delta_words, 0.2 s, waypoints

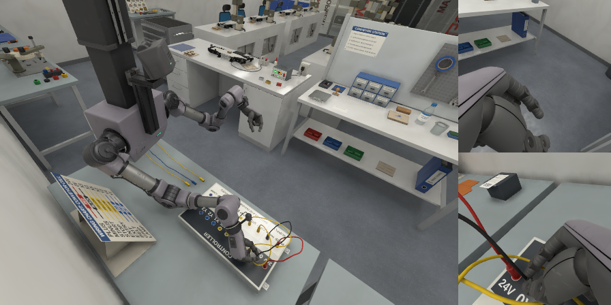R 161 850 310, 74 68 -5, -25 19 -95, 0, tips 15 37 124, 21 53 125, 5 45 63, -12 42 56, -28 39 52. L 190 668 905, 12 72 -68, -91 -20 -37, 11, tips 15 -28 124, 22 -65 126, 5 -44 74, -11 -40 66, -27 -37 60. Base. Camera 936, 4 68 73, 100 -6 0

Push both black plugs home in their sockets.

R left 3 away 3 tipnear 1 tipleft 1t500502498i501501499m500499506r500499504l500500503 L left 2 down 1 away 1 tipaway 0t500500500i500499500m500500500r500500499l500500499 B500500500
